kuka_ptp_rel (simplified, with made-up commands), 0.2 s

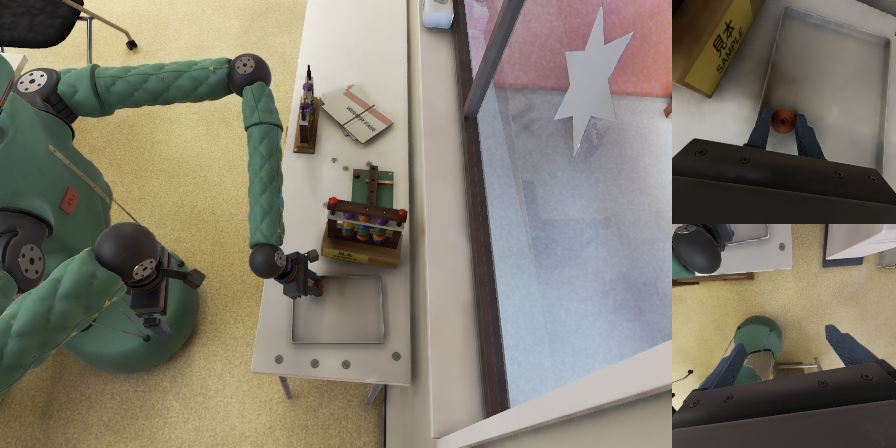R joints 7 119 21 128 129 -92 42, 470 -403 385, 0 0 -100, 0 -100 0, 110. L joints 96 4 -105 97 58 -76 97, 758 -252 21, 57 -4 -82, -7 -100 0, 32. Torso joints 451. Base. Camera 731 -736 1221, 7 49 -87, 99 -10 3

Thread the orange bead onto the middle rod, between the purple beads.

L: PTP_REL {A1 0.07, A2 0.02, A3 0.10, A4 0.05, A5 0.09, A6 -0.08, A7 -0.04}
L: GRIP(1.3)
